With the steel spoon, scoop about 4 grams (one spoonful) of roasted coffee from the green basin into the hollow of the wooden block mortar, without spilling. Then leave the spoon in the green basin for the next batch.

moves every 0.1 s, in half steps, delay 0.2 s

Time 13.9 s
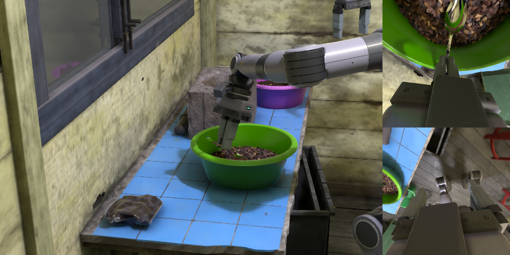C521 R617609716500600499585500552094e685565735 L518664635472593475566500425009e559596584

L525508525
L527504525
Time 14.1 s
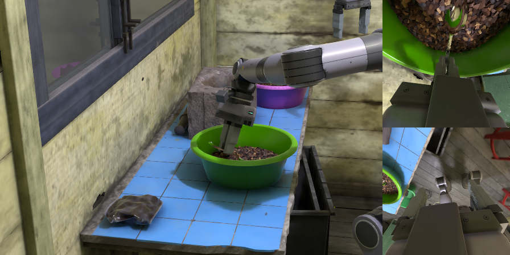C521 R617609716500600499585500552094e685565735 L520667637472593475566500425009e558596585

L527498525500500502500
L524492523498500504500
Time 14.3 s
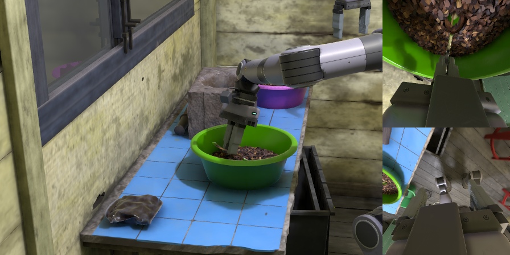C521 R617609716500600499585500552094e685565735 L522668640472593475566500425009e557597587

L518480518495500506500
L513468511495500506500
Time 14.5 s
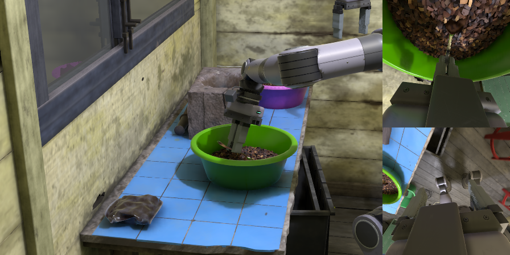C521 R617609716500600499585500552094e685565735 L525668642471592475566500425009e557597588

L507462507495500506500e495492508
L504464504496500504500e495492506
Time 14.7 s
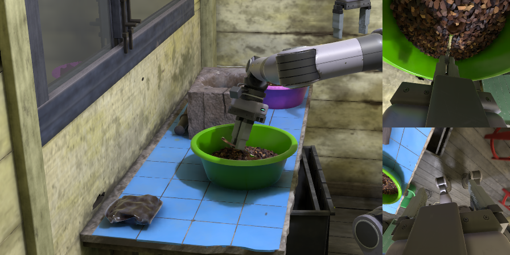C521 R617609716500600499585500552094e685565735 L527666644469591473566501425009e556598590

L500474500500500498500e501494494
L498486498509500489500e508494483
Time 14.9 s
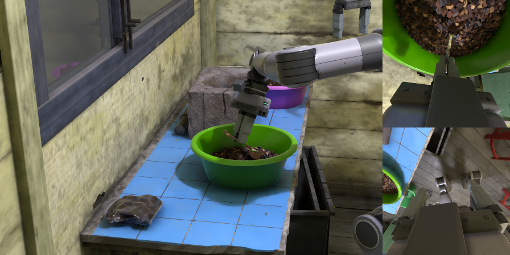C521 R617609716500600499585500552094e685565735 L528662645467590472566501425009e556597591

L494496495518500482500
L493506493523500476500
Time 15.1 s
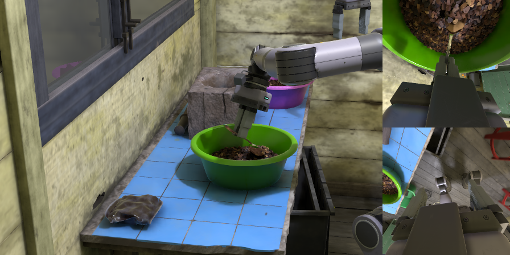C521 R617609716500600499585500552094e685565735 L529659645467590472566500425009e556597590

L495512493523500472500
L496512496525500473500
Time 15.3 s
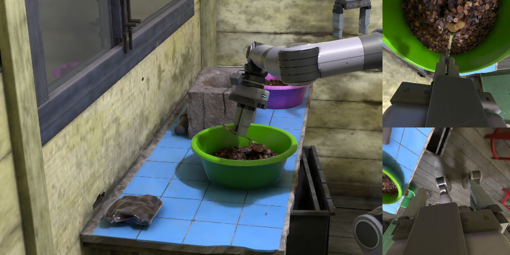C521 R617609716500600499585501552094e685565735 L528658645474594477566501425009e557596587

L496512498525500473500
L498512498525500471500
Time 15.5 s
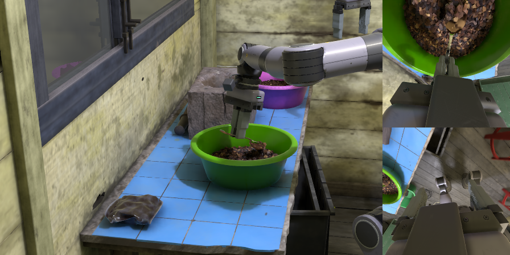C521 R617609716500600499585500552094e685565735 L527660644484598486566500425009e559595584

L500514500525500473500
L500514498525500473500
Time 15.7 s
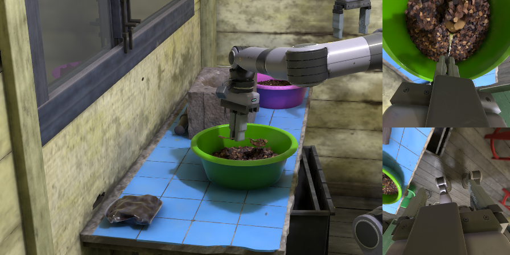C521 R617609716500600499585500552094e685565735 L527661644494600496566500425009e560595582

L502512500525500473500
L504506502523500474500
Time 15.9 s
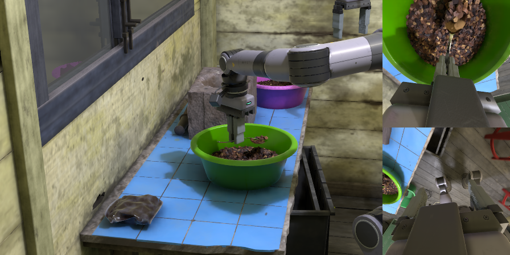C521 R617609716500600499585501552094e685565735 L527662644505600505566500425009e561594580

L502488500518500480500
L498470498514500485500
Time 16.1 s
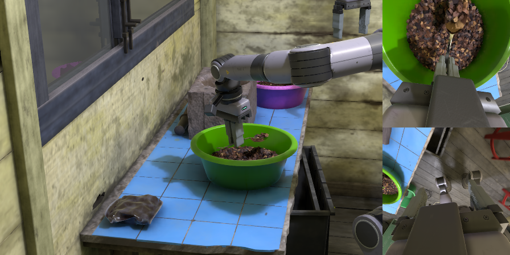C521 R617609716500600499585501552094e685565735 L527663644513598512566500425009e561594580

L494456495509500489500
L493452493505500492500
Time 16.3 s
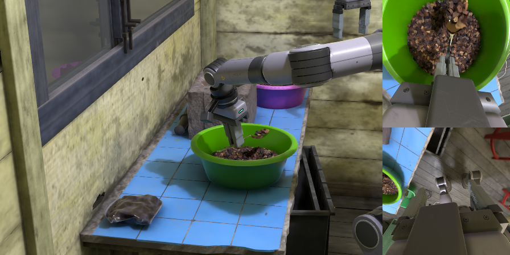C521 R617609716500600499585500552094e685565735 L527663644524595522566501425009e561594580

L492458495505498494500
L496472498
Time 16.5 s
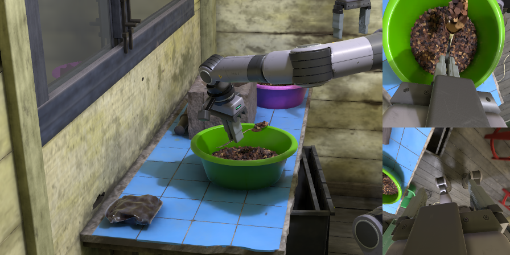C521 R617609716500600499585500552094e685565735 L527658643528593525566501425009e562594579

L498488498500500498500
hold
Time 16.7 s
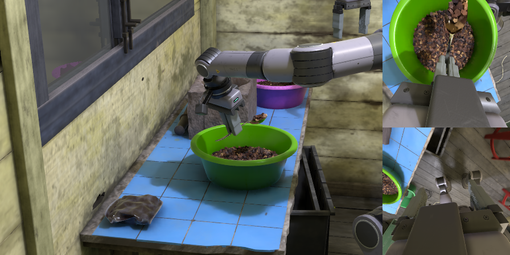C521 R617609716500600499585500552094e685565735 L526653643529592527566501425009e562594579

hold
hold
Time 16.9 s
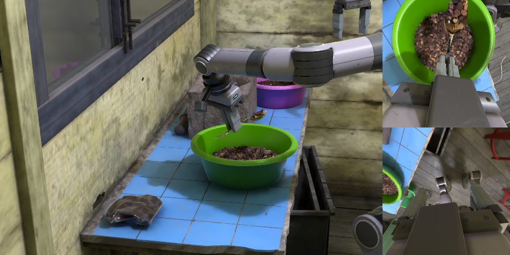C521 R617609716500600499585500552094e685565735 L526652642530591527566500425009e562594579

hold
hold
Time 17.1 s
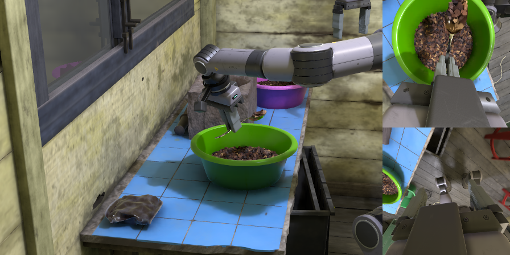C521 R617609716500600499585500552094e685565735 L526652642530591527566500425009e562594579

L499496506
L498494514500498500500
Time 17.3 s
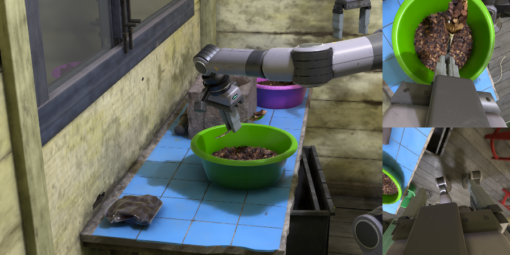C521 R617609716500600499585500552094e685565735 L526652642530591527566500425009e562594579

L497488526500496500500
L496484536500492500500
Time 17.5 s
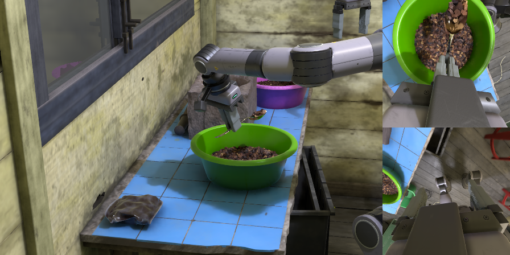C521 R617609716500600499585500552094e685565735 L525651643530591527567500425009e562594579

L494478550500490500500
L493474560502490500500
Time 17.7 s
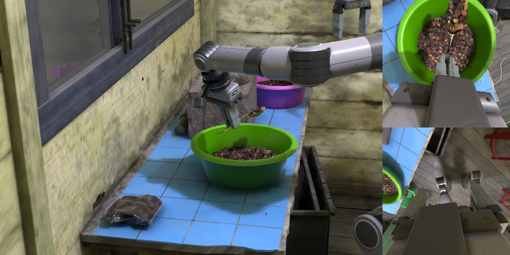C521 R617609716500600499585500552094e685565735 L525650647530591528568500427009e561594581

L494474568500488500500
L494478572500486500500
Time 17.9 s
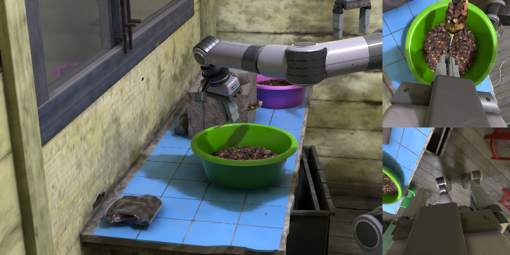C521 R617609716500600499585500552094e685565735 L525647652528591529571500429009e559594583

L492484576500486500500
Re500502500 L491488578502486500500e480494552
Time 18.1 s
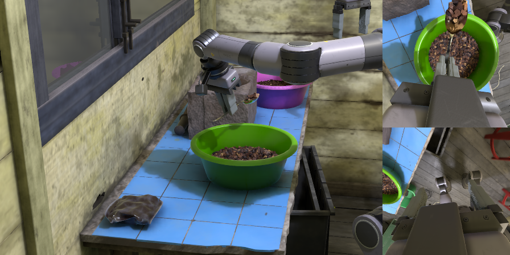C521 R617609716500600499585500552094e685565735 L524645660527591530574500433009e557595588

L493494578502486502500
L493496580500484502500
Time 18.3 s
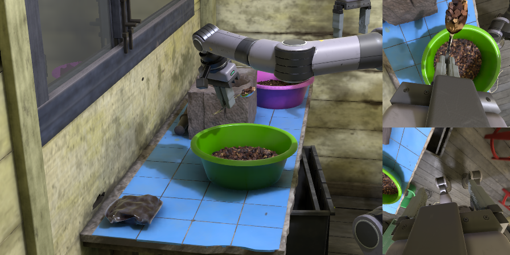C521 R617609716500600499585500552094e685565735 L523643668526591531578500437009e555595593

L493502578500484500500
L493500578502486500500
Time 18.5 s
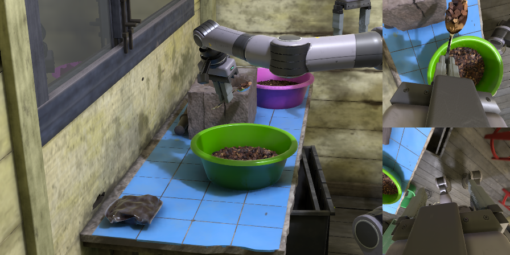C521 R617609716500600499585500552094e685565735 L523642677523591533581500441009e553594599

L493498578500486500500
L493500582500486502500
